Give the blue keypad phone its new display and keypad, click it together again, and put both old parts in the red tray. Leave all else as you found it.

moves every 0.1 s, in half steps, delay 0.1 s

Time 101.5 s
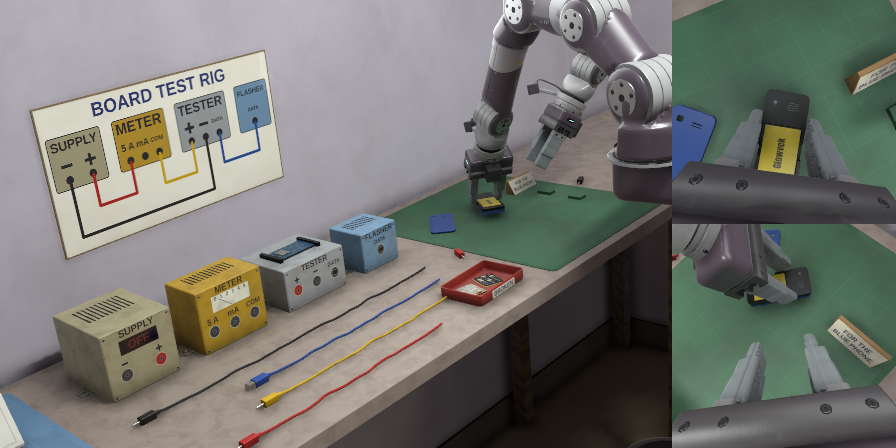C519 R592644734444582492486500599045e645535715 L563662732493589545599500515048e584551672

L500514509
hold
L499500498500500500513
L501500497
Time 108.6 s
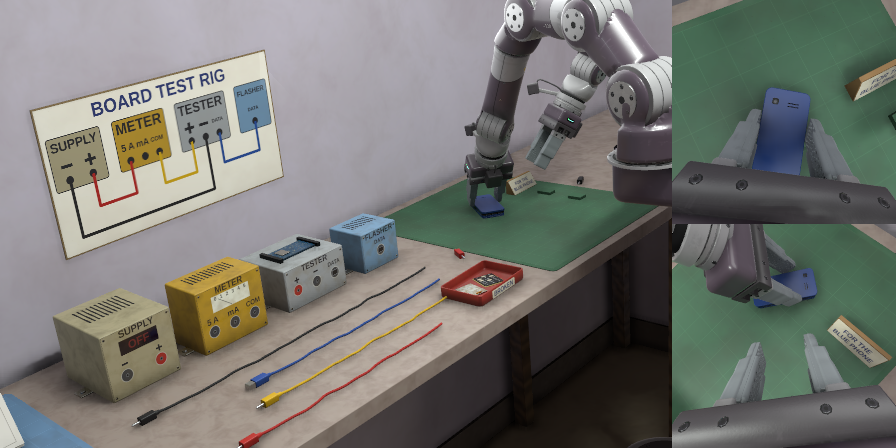C519 R592644734444582492486500599045e645535716 L563663733492586551599500515051e584554671

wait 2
L502510499
L500516500
L501520502
L501524502
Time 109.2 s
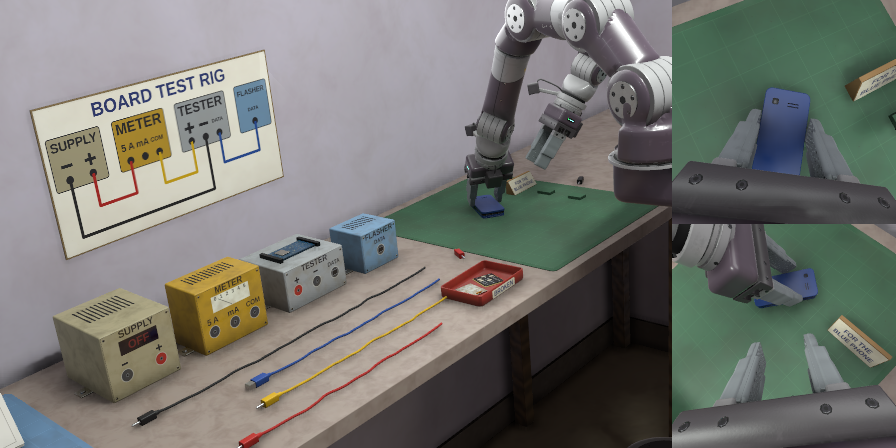C519 R592644734444582492486500599045e645535716 L563663733492586551599500515051e584555672

L501524502
L501522502
L500516500
L501506497
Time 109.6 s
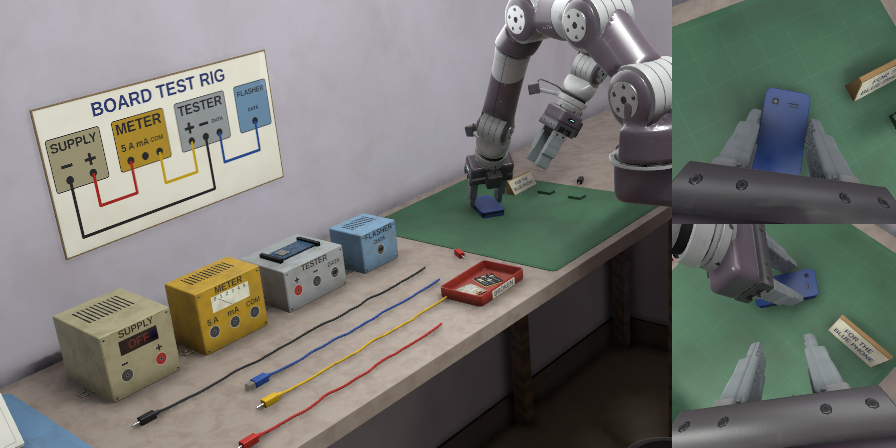C519 R592644733443582492486500599045e645535716 L563664733492585552599500515051e584555672

L501496497
L502486495
L502480492
L503478489
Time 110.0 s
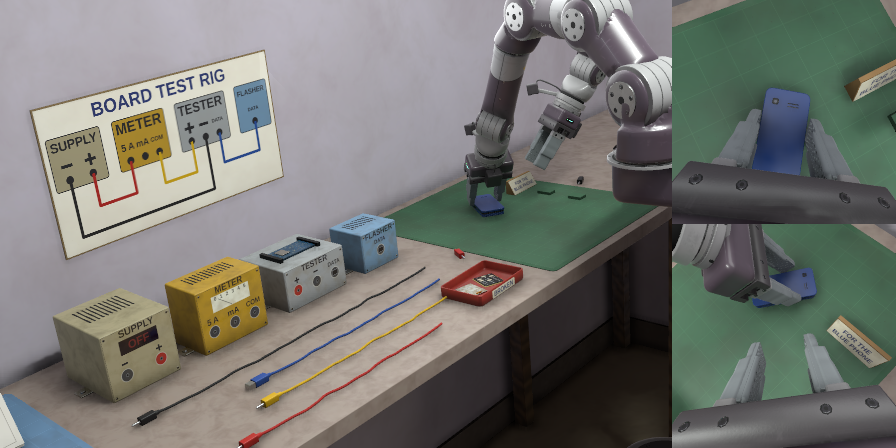C519 R592644734444582492486500599045e645535716 L563662733492586551599500515051e584554671

L504488482
L503494480
hold
L502498495
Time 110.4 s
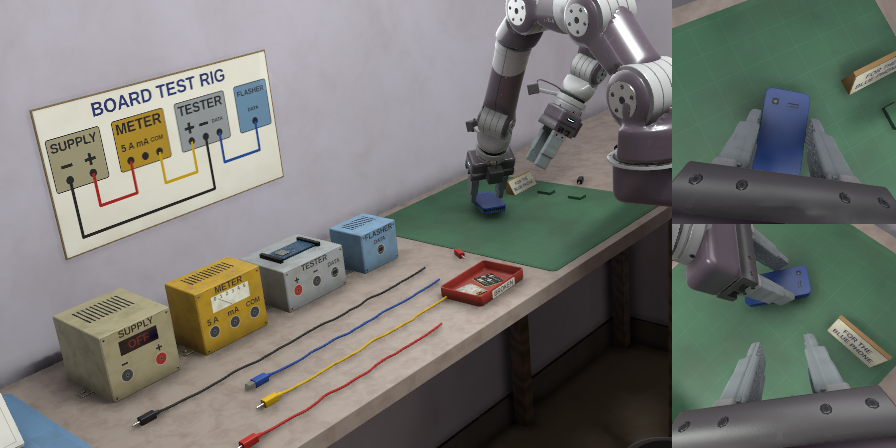C519 R592644734444582492486500599045e645535716 L563660730492586551599500515051e585551669

hold
hold
L499504507
L498510517
L498514517
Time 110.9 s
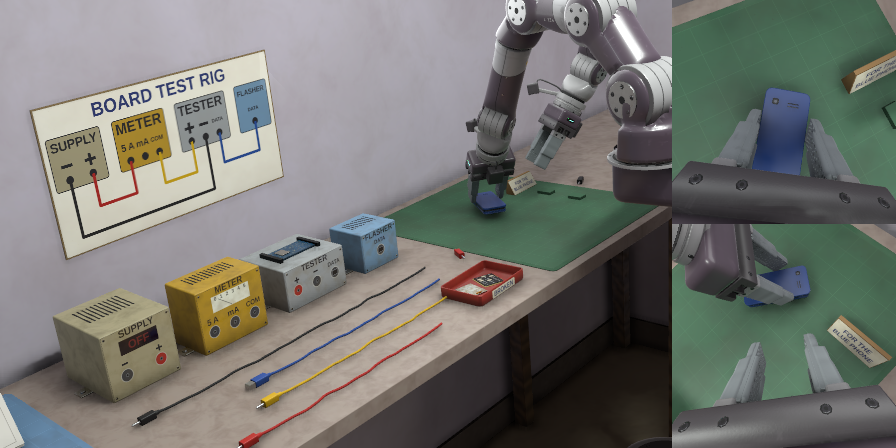C519 R592644734444582492486500599045e645535716 L563661731492586551599500515051e585551669

L499514507
L500508500
L501500497500500500513
L501500497
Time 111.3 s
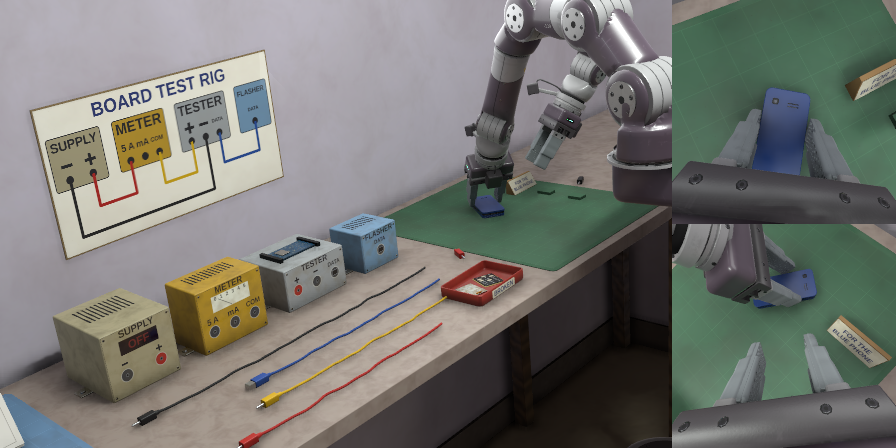C519 R592644734444582492486500599045e645535716 L563663733492586551599500515051e584555671

L501500497500500500500
hold
L501496497
L501486497
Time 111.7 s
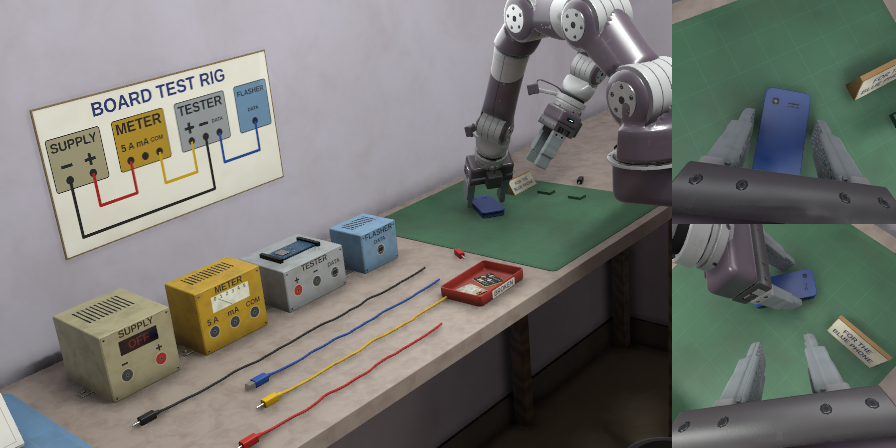C519 R592644734444582492486500599045e645535716 L563664733492586551599500515064e584555671

L501472497
L502450490
L505434479
L508424460
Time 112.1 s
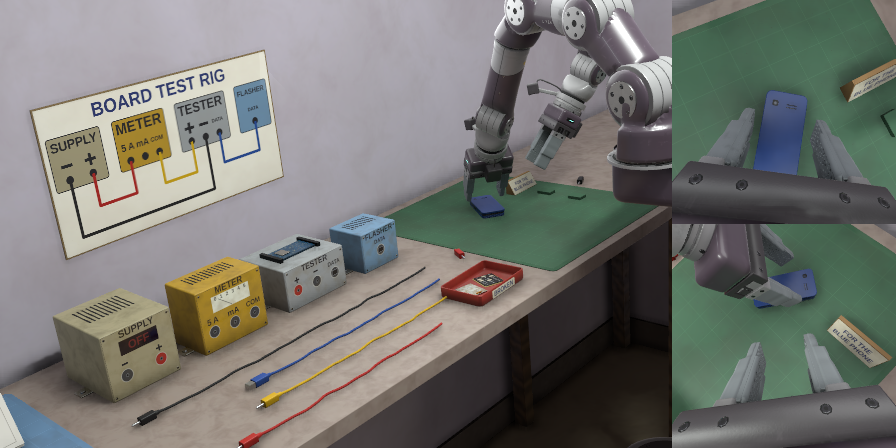C519 R592644734444582492486500599045e645535716 L563660733492586551599500515064e585550670

L509422441500500500515
L511428433
L512440437
L508458452
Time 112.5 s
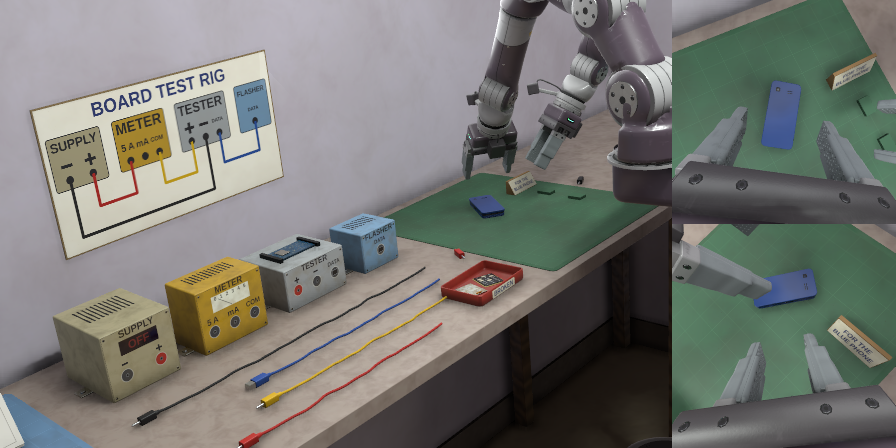C519 R592644734444582492486500599045e645535716 L564642723492585551599500515079e588534660

L506472469
L503488485
hold
hold
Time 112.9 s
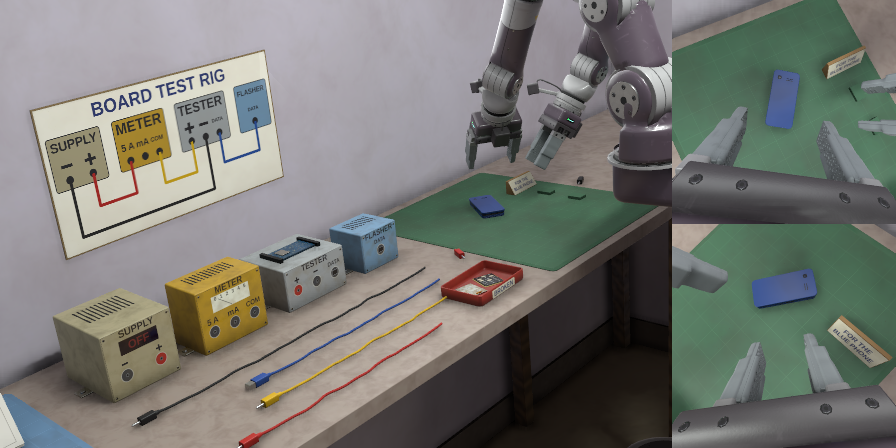C519 R592644734444582492486500599045e645535716 L565636716492586551599500515079e589528654

hold
hold
hold
hold
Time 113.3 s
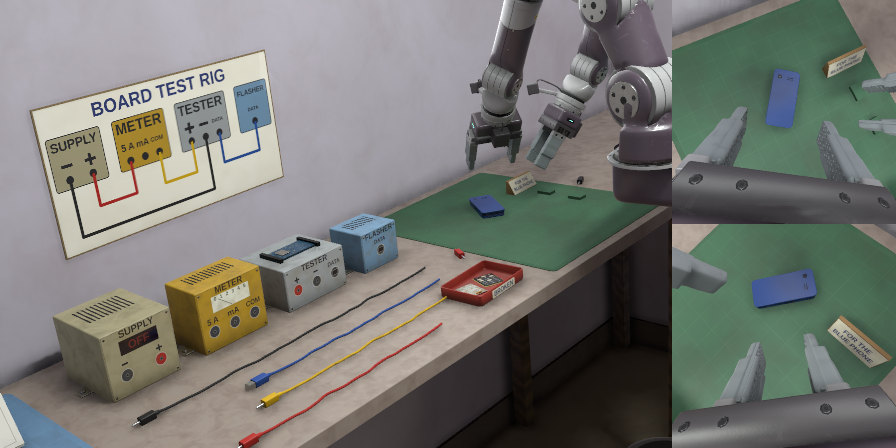C519 R592644734444582492486500599045e645535716 L565636716492586551599500515079e589528655

hold
hold
hold
hold
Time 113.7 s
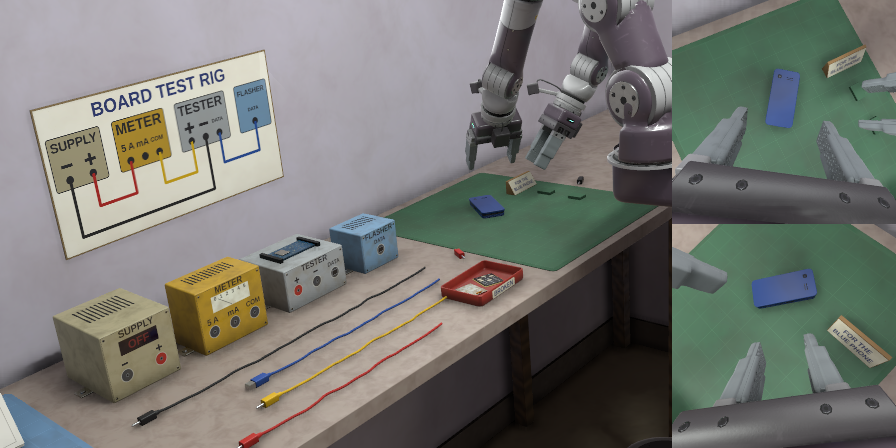C519 R592644734444582492486500599045e645535716 L565636716492586551599500515079e589528655

done
